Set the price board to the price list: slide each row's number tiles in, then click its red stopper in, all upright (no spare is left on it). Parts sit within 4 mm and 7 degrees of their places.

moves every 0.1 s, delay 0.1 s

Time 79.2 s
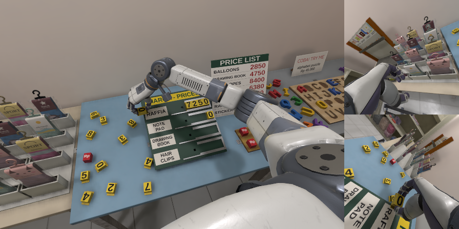C550 R475636370495598520411505455030t515524624i524569625m507569625r490543556l478542551e568592334 L365608271500600500570500429038t515480624i524427625m506427625r490459566l479461559e373554170 E469549

R543512482507454491500t502517496i499491498m499493498
R543512482507455491500t502519495i499490498m499492497
R544513482507456490500t502520495i499489498m499491497
R545513482507458489500
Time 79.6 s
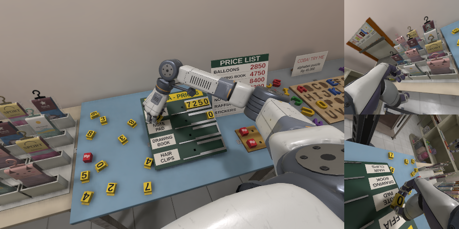C550 R490640363493596526449519416030t515525624i524569625m506569625r490543556l478542551e572590333 L365608271500600500570500429038t515480624i524427625m506427625r490459566l479461559e373554170 E469549

R547514481507460488500t502519495
R548515481506463489500t502517495i499490497m500492497
R548517482505468490500t501515496i499491498m500493498
R545517485505473491500t501514497i499492498m500494498
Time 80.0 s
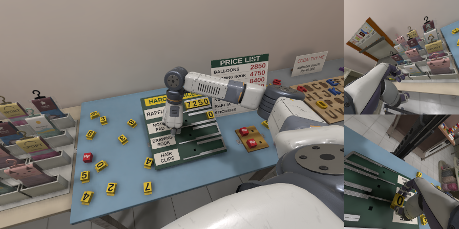C550 R509645356491595531503532405030t515524624i524568626m506569625r490543556l478542551e580587332 L366608271500600500570500429038t515480624i524427625m506427625r490459566l479461559e373554170 E469549

R535515489503484494500
R522511494501493497500
R511507498
hold
